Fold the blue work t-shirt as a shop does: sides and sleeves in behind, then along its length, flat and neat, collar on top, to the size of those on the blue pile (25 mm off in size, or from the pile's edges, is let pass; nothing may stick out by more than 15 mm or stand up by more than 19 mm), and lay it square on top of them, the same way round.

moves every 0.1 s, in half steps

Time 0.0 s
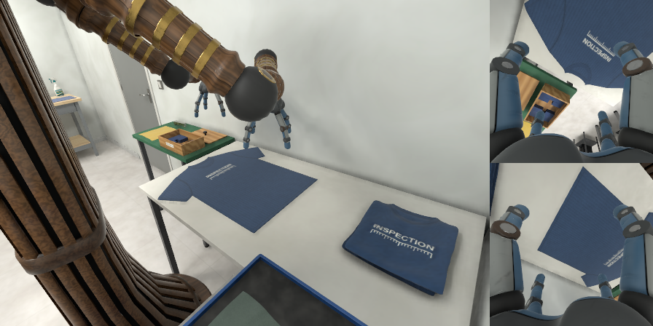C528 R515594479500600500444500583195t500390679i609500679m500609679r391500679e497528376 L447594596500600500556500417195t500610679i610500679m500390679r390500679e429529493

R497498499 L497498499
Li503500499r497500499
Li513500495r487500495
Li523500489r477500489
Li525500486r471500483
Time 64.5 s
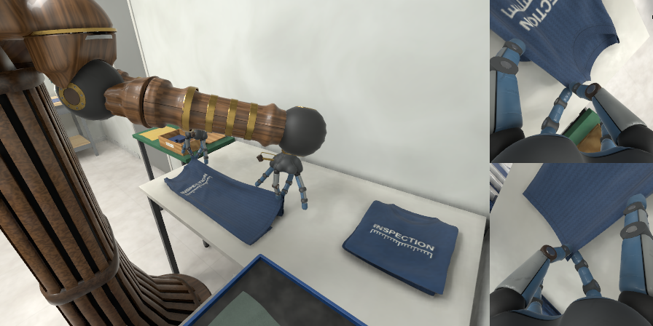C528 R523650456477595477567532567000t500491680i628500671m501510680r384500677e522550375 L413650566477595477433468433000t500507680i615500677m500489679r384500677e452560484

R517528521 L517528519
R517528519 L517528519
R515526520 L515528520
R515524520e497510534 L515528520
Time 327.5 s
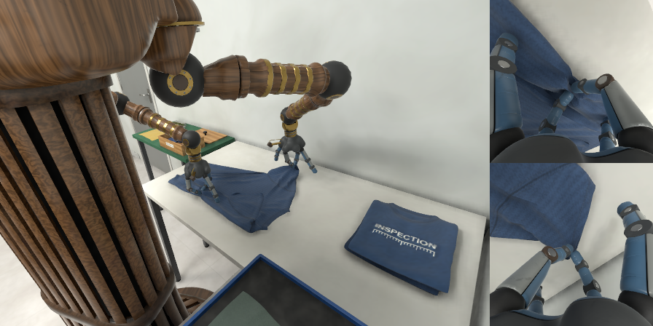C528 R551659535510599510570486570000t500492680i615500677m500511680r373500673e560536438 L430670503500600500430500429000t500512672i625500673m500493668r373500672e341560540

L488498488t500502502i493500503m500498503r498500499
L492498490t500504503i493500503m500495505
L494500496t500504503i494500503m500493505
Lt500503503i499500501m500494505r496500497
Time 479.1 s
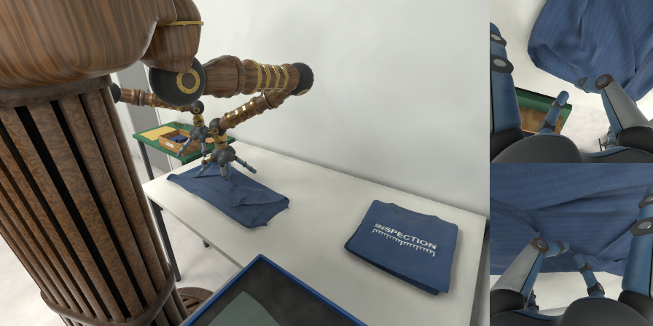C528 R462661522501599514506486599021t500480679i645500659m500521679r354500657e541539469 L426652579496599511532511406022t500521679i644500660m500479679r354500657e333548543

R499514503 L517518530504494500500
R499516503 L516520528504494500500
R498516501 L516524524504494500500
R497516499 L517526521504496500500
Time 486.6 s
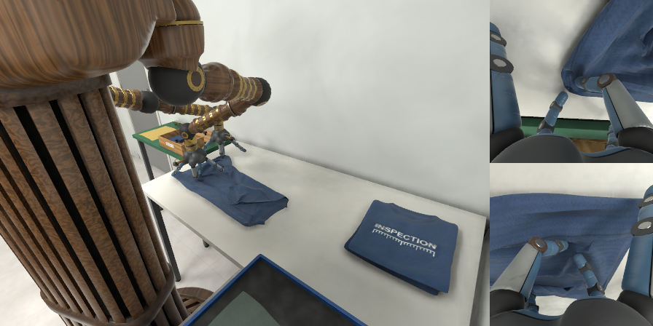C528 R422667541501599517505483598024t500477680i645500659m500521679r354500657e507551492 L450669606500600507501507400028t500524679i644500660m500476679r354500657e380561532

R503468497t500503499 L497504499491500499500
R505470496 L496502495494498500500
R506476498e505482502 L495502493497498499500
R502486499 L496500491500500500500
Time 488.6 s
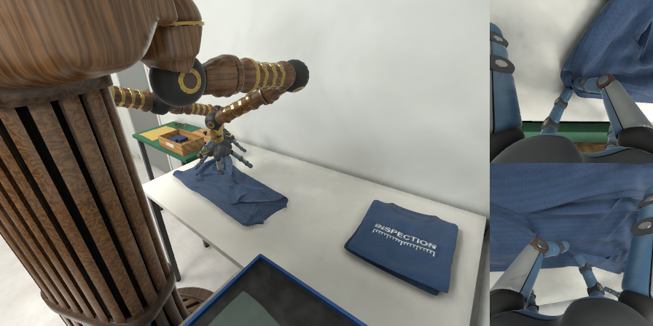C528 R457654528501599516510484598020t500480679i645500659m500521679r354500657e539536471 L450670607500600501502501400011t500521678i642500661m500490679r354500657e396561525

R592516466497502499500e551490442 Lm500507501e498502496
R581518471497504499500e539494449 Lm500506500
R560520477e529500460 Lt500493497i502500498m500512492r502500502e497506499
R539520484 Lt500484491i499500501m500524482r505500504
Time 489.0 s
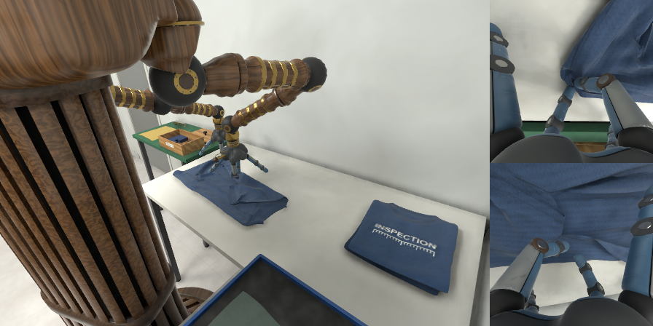C528 R478659520502599514512485598020t500480679i645500659m500521679r354500657e549534459 L450670607500600501502501400002t500521678i642500661m500499679r355500658e396561525

R518520492 Lt500479487i495500504m500530474r508500506
R509522496 Lt500480488i493500505r508500506
R506522498 Lt500481489i492500506m500530476r508500506
R503522497 Li492500506r508500505
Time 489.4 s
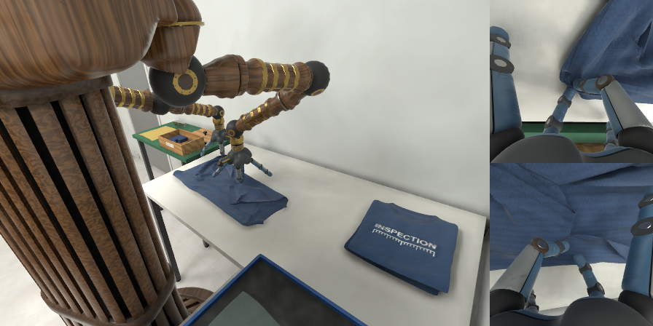C528 R481663519502599514512486598020t500480679i645500659m500521679r354500657e550537457 L450670607500600501502501400000t500518676i636500666m499499677r362500663e395561525

R501522497 Li492500505r508500505
R499520498 Li494500504r508500505
R497516499e492508508 Li498500501r506500504
R497508499 Li496500502r506500504e500502496
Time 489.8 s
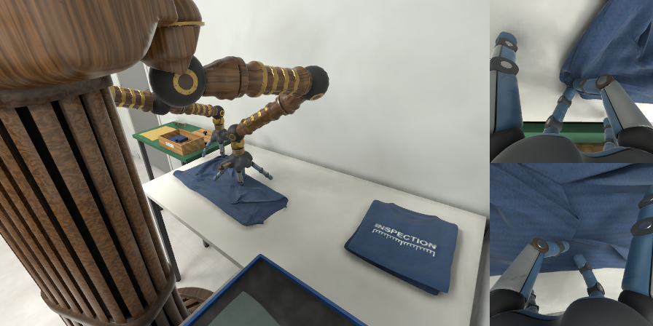C528 R482668519502599514512486598020t500480679i645500659m500521679r354500657e549540457 L450670607500600501502501400000t500518677i627500672m499499678r371500669e397561524

Li497500502r506500504
Rt500499500 Li496500502r506500504
Li497500502r507500504
Li498500501r507500504
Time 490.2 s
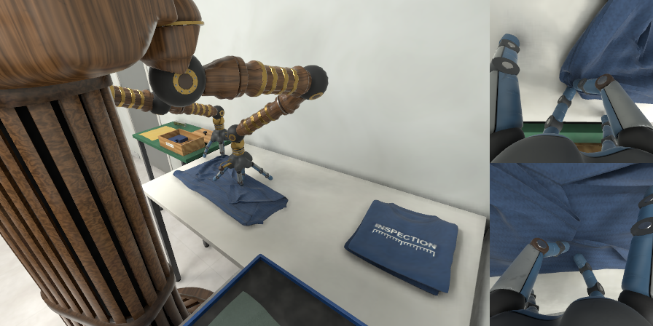C528 R482669519502599514512486598020t500481679i645500659m500521679r354500657e549540457 L450670607500600501502501400000t500518677i623500674m499499678r379500674e395561525

Li498500501
R497500499 L494492492502502499500i499500500
Rt500498500 L494486490502504499500
L490482491502504499500i499500500
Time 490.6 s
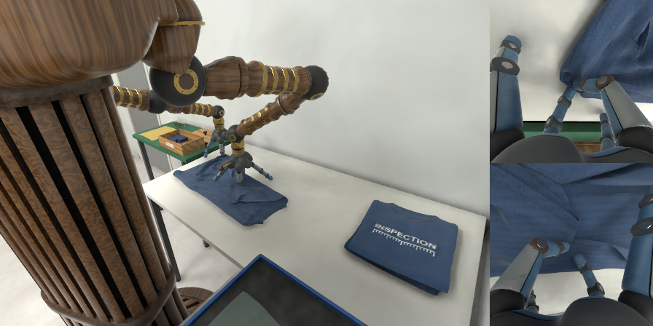C528 R482669519502599514512486598020t500481678i645500659m500521679r354500657e549540457 L450670607500600502501502400000t500518677i621500675m499499678r384500677e388560529

Rt500498501 L494478490500506500500i497500501
R499500498500500500500 L495476489500508500500i496500502
L495474487502510499500i496500502
L492474490502512499500i496500501
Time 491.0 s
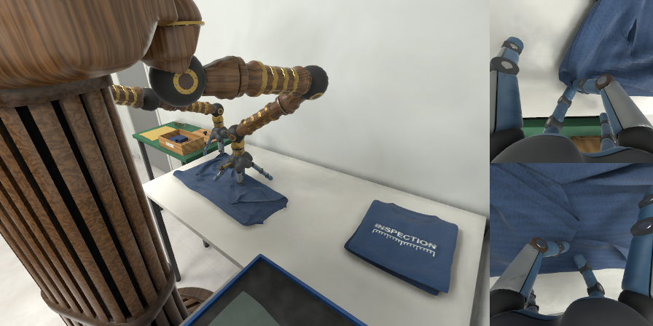C528 R482669519502599514512486598020t500481678i645500659m500521679r354500657e549540457 L450665605500600503494503400000t500518677i618500676m499499678r384500677e379557534

L492474490502512499500i498500501
L492474490502514499500i499500500
L492474490502516499500
L489474489502518499500
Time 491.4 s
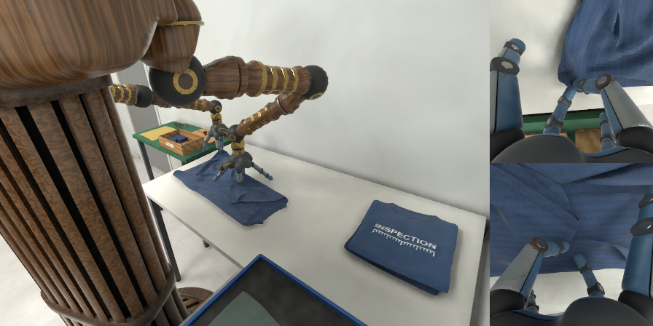C528 R482669519502599514512486598020t500480678i645500659m500521679r354500657e549540457 L448660604500600505484505401000t500518677i615500677m499499678r384500677e371554538

L488472488502520499500
Rt500498502 L486470486502520499500
L482468488502524499500
L479470487502526499500
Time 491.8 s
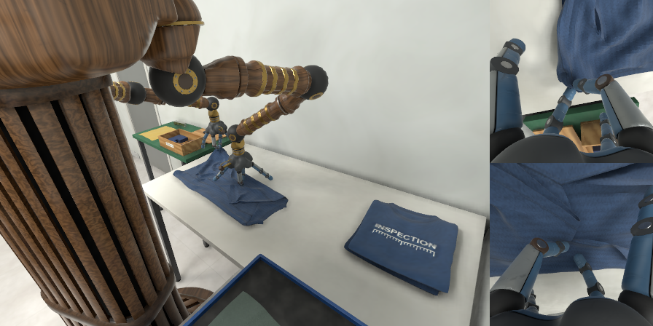C528 R482669519502599514512486598020t500481679i645500659m500521679r354500657e549540457 L446654601502600507467507406000t500518677i615500677m499499678r384500677e361550541

L476472484502528499500
L476474484504530498500
L474478485503532497500
L474486485501532497500
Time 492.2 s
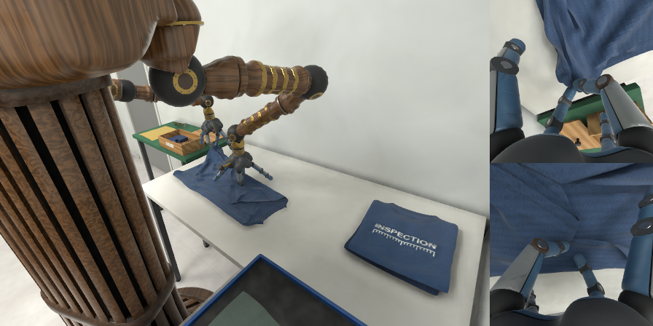C528 R482669519502599514512486598020t500481679i645500659m500521679r354500657e549540457 L441649598505599509447511416000t500518677i615500677m499499678r384500677e350547544

L472492486501530497500
Rt500497501 L472496484503532497500
L469498483503532497500
L469500483503532497500e461496499
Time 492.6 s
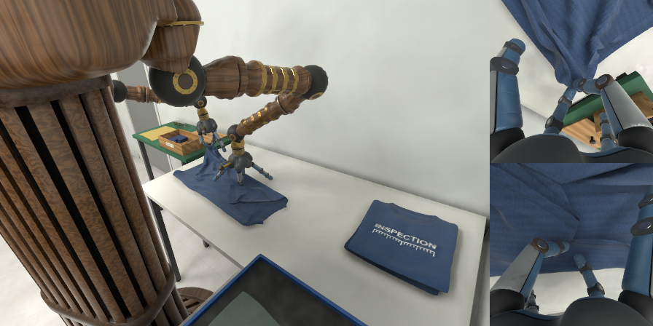C528 R482669519502599514512486598020t500481679i645500659m500521679r354500657e549540457 L436648596509599510430513430000t500518677i615500677m498499677r384500677e338547544

L469498483503534497500e462496498
L467498483501534497500
Rt500498500 L467498483501532497500
L470500484501530497500
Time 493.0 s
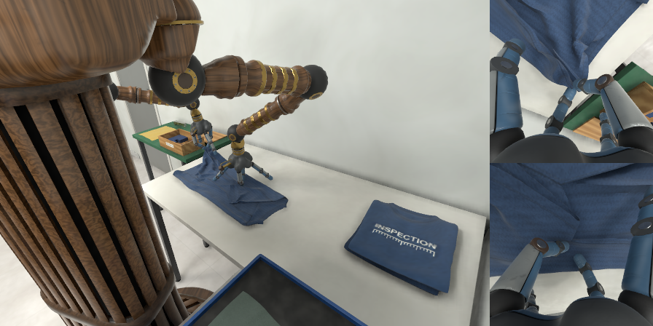C528 R482669519502599514512486598021t500480679i645500659m500521679r354500657e549540457 L429648592514599509414517452000t500518677i615500677m498499677r384500677e328546543

L472500486501528497500
Rt500498501 L475502487501524497500
L478506488500522496500e476504495
L478510488500522496500
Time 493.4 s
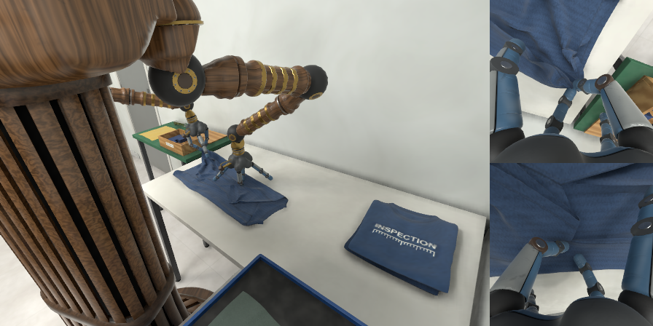C528 R482669519502599514512486598021t500480678i645500659m500521679r354500657e549540457 L423649589518598507406519470000t500518677i615500677m498499677r384500677e320547542

L478514490501522497500
Rt500498502 L481518491501520497500
L483520490498518496500
L483518490498516496500
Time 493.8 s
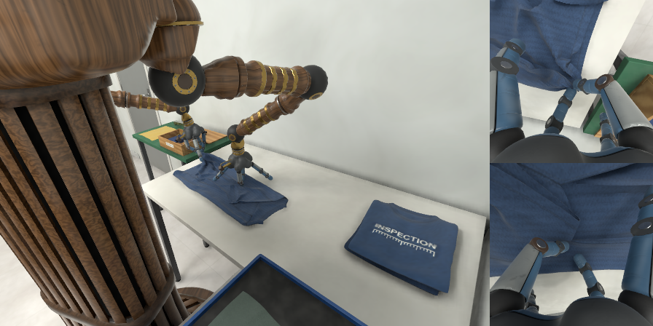C528 R482669519502599514512486598021t500480679i645500659m500521679r354500657e549540457 L420652588521598505404521484000t500518676i615500677m498499677r384500677e316549540

L484518492501514497500
L486518493501514497500
L487518495501512497500
L489516494502510499500
